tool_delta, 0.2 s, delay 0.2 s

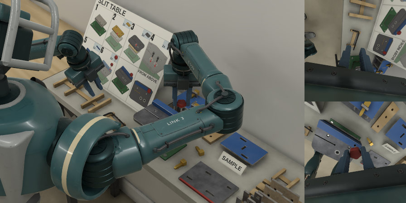R 90 901 1135, 0 100 1, 100 0 -1, 28. L -180 918 1218, 25 94 21, 73 -33 60, 22. Base. Camera 1070, 0 62 78, 100 0 0

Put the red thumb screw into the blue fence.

R499500502500500498472 L500500500 B500500500
